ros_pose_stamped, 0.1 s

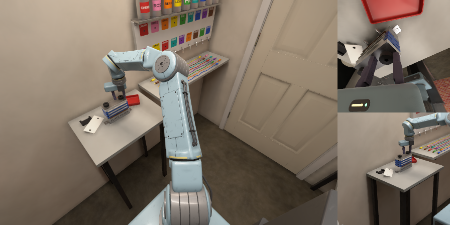R 646 -157 122, 0 0 -100, -44 -90 1, 39. Base. Camera -1 127 635, 52 -50 -69, -70 -72 0
pose: {position: {x: 0.6458, y: -0.1567, z: 0.1219}, orientation: {x: 0.974, y: -0.227, z: -0.001, w: 0.003}}
gripper: {position: 0.0387}
base: {forward: 0.0000, left: 0.0000, turn_left: 0.000}

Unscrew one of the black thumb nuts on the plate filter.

pose: {position: {x: 0.6400, y: -0.1540, z: 0.1199}, orientation: {x: 0.923, y: -0.385, z: 0.001, w: -0.001}}
base: {forward: -0.0002, left: 0.0000, turn_left: 0.000}
